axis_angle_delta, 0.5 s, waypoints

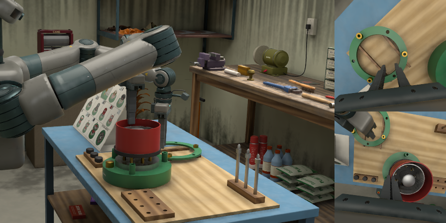R 514 74 198, 0 0 -100, 0 -100 0, 3. L 694 210 61, 0 0 -100, -53 -85 0, 33. Base. Camera -115 -1632 646, 40 89 -22, 92 -40 4

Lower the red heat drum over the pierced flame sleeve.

right position: 0.0 0.0 -0.3; rotation: -0.98 -0.18 -0.02 0.2; gripper: 1.4
left position: 0.0 0.0 0.0
base: 0.0 0.0 0.0
